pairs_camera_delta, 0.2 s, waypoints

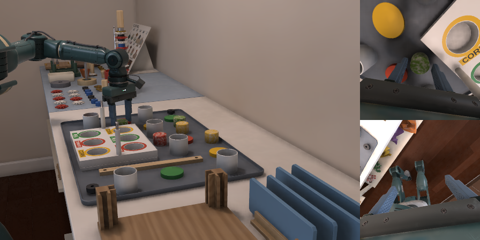R -415 -45 715, 2 96 29, -27 28 -92, 110. L -199 0 1443, 2 96 29, -65 23 -72, 55. Base. Camera 448, -2 -96 -29

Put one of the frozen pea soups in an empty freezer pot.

R: position x=+0 y=+0 z=+1 rotation rx=-0.2 ry=+0.1 rz=-0.3 | L: rotation rx=+0.0 ry=+0.0 rz=-0.1 grip=-18 | base forward=+1 left=+0 turn_left=+0.0
